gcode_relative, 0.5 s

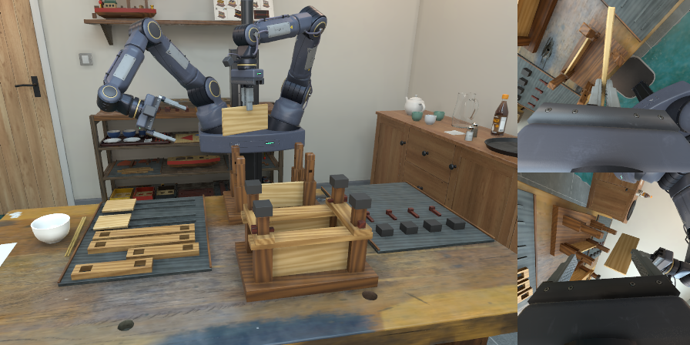R 420 -309 300, -4 91 -40, -40 35 84, 103. L 449 -74 354, 7 0 -100, -82 -57 -5, 7. Base. Camera 1673 -254 562, -93 16 -34, 18 98 0

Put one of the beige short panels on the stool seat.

T1 G91 G1 X0.5 Y-70.4 Z-12.8 A-24.9 B-10.3 C24.6 S103.0
T2 G91 G1 X-19.9 Y69.9 Z-27.1 A0.3 B3.2 C-29.2 S0.3
